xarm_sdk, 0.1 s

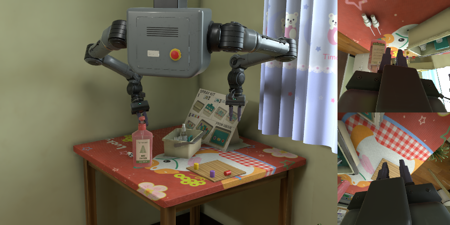R 440 -180 212, 0 0 -100, 15 -99 0, 29. L 362 289 156, -39 -45 -80, 60 -79 14, 17. Base. Camera -1818 -705 815, 90 35 -24, 37 -93 0
right.set_servo_cartesian([440.1, -179.9, 212.1, 179.9, -0.2, 8.7])
right.set_gripper_position(267)
left.set_servo_cartesian([362.2, 289.1, 156.0, 170.2, 35.3, 31.8])
left.set_gripper_position(157)
base.move(0.0, 0.0, 0.0)

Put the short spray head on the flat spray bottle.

right.set_servo_cartesian([440.3, -180.1, 211.9, 179.9, -0.2, 8.7])
left.set_servo_cartesian([342.4, 314.1, 125.3, 173.4, 41.4, 39.3])
base.move(-0.1, 0.2, 0.0)
